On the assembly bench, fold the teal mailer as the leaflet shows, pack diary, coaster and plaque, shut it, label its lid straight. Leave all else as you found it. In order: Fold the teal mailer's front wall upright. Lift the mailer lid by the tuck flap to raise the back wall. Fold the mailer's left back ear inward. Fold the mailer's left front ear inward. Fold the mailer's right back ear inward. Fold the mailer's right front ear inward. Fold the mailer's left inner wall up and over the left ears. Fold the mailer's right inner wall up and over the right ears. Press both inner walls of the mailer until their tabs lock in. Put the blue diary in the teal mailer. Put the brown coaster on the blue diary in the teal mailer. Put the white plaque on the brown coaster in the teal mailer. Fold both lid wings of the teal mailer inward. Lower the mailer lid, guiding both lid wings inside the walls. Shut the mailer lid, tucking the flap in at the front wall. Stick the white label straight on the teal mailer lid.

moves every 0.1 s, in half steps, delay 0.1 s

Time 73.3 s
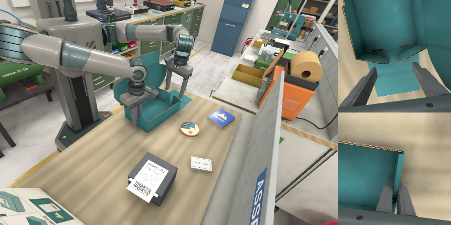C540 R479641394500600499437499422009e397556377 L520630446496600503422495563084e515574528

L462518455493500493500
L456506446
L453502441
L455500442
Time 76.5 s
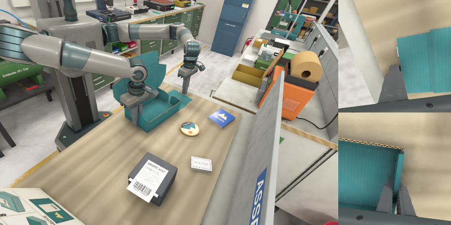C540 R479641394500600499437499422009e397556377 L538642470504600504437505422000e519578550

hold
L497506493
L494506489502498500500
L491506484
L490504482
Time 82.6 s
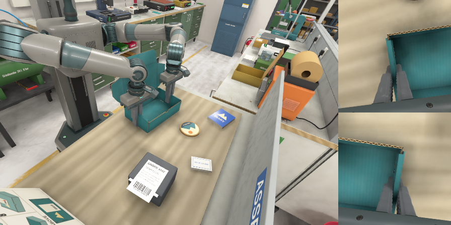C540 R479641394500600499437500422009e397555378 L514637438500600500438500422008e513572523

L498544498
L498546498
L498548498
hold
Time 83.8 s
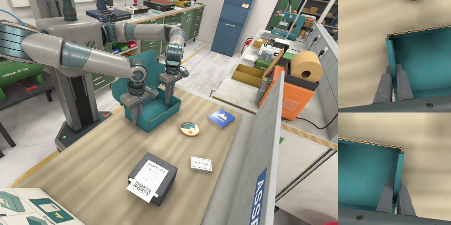C540 R479641394500600499437500422009e398556378 L514638438502600499438501422009e513573523

hold
hold
R502506498499498504500 L498548500
R505484497494496507521 L498544500
R505474495487496514500 L498540500
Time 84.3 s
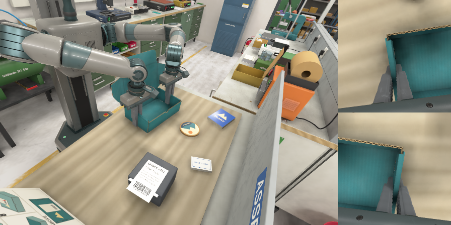C540 R479641394500600499437499422009e398556378 L514638438502600499438501422009e513574523

R503470495480498518500 L496536499
R500474492483498515500
R494482491488500510500
R492488490
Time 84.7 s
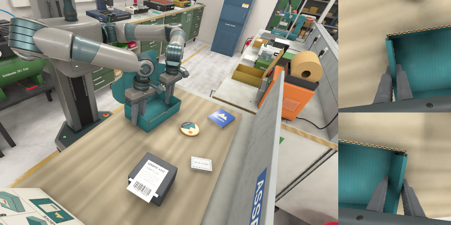C540 R479637394492599490439488422030e403552383 L514638438502600499438501422009e513573523

R495492495498500502478
R500494498500500500500
R502496500505500497500
R502502500509500494500 L498534500
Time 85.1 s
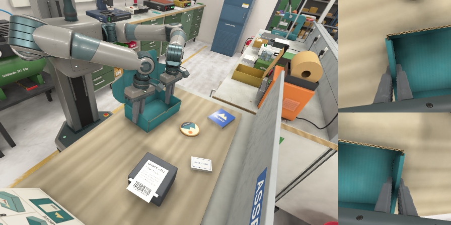C540 R479635393493599490439488422012e403551384 L514638438501600498438499422009e514573524

R502506500512498490500
R502508500510498492500
R502512502507498495495
R502520500
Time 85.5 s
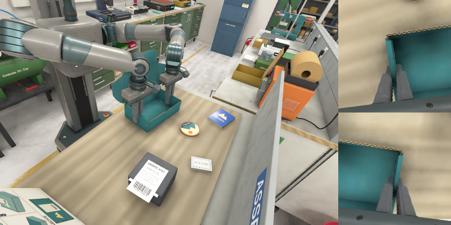C540 R479636394499600498438498422009e398553380 L514639438502600499438500422009e514573524

R502528502
R502538502
R502550502
R502556500
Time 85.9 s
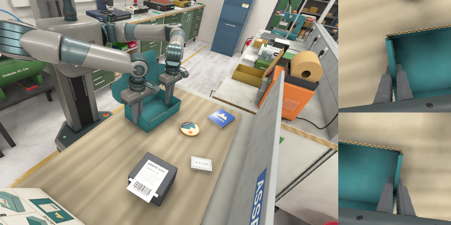C540 R479636394500600499438499422008e398554379 L514639438502600499438501422009e513573523

R500562500
R500568500
R500568500
R500564502
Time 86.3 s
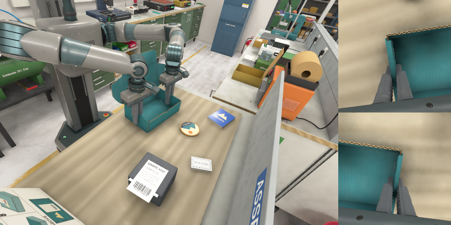C540 R479638393501600498437499422009e398554379 L514639438502600499438501422009e513574523

hold
R500556502
hold
hold
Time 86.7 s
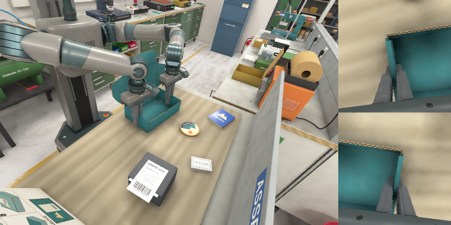C540 R479639393501600498438499422009e398555378 L514639438502600499438501422009e513574523

hold
R500554502
R500558502
R500560502
R500562502
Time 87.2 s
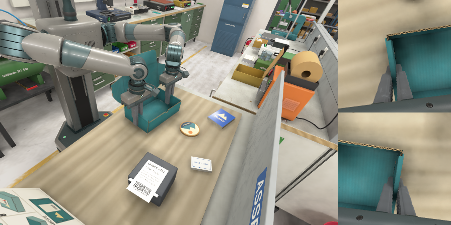C540 R479639393501600498438499422009e398556378 L514639438502600499438501422009e513574523

hold
hold
hold
R499554504
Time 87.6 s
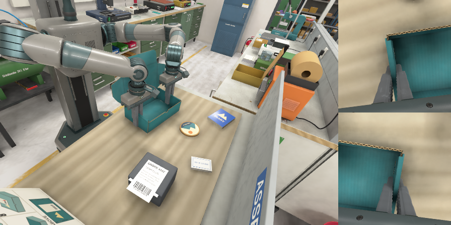C540 R479641393501600498438499422009e399556378 L514639438502600499438501422009e513574523

hold
hold
R499528504501498504500
R499506504504498503516e502496502
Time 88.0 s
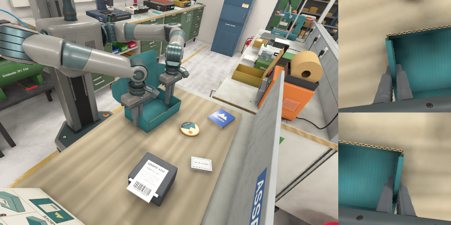C540 R479641393501600498438499422009e399556378 L514639438502600499438501422009e513574523

R499488504
R501472504
R501468504
R500476500
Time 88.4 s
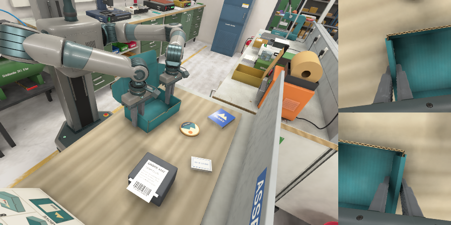C540 R480639394500600500439500421025e399555379 L514639438502600499438500422009e513573523

hold
hold
hold
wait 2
R501490496493508507500
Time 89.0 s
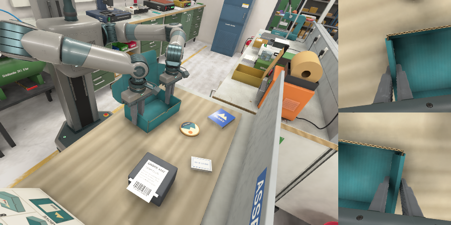C540 R479637394500600500439500421025e398553379 L514639438502600499438501422009e513573523

R501480494485518513505
R503470495475536521500
R503468495468552528512
R501468494467570532500
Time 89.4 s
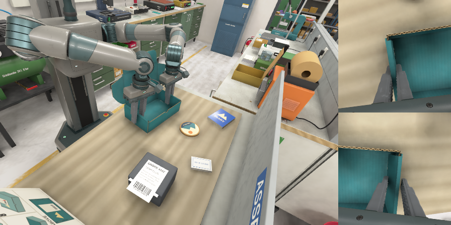C540 R480634393492599492430489429042e402551383 L514639438502600499438501422009e513573523

R500470498470582535513
R498470502477590534500
R498472508481594533515
R499474514486596528500
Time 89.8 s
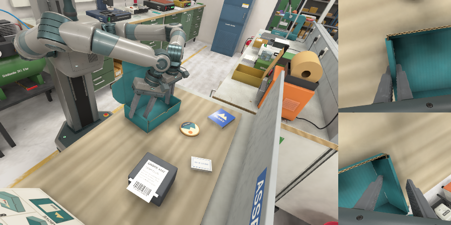C540 R480629393468594487411466469069e416551397 L514639438502600499438500422009e513573523

R500480520492598521513
R501488523496598511500
R501496523497594504506
R499500514496578499500
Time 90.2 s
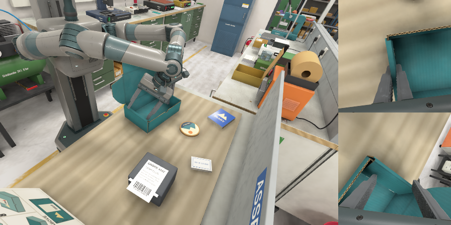C540 R480625397456589504412456519090e426559405 L514639438501600499438500422009e513573523

R495504505496558497500
R491504494496534497500
R488504487498518498500
hold
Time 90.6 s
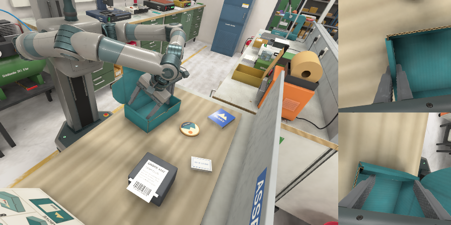C540 R480625398460590515422458546090e423559402 L514639438501600499438500422009e513573523

hold
hold
R497504493
hold
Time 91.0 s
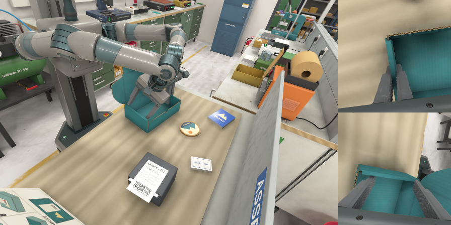C540 R479625397461591516423458548090e422558400 L514639438501600499438500422009e513573523

hold
R494508491
R493510486
R491514486
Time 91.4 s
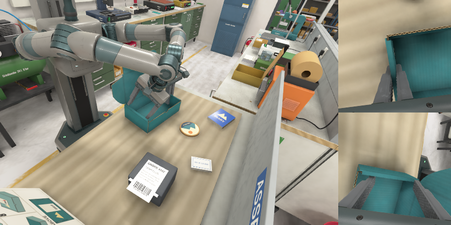C540 R479625397461591516423458548090e422559400 L514639438501600499438500422009e513573523

R489518483
R489526483
R489534483
R489544483
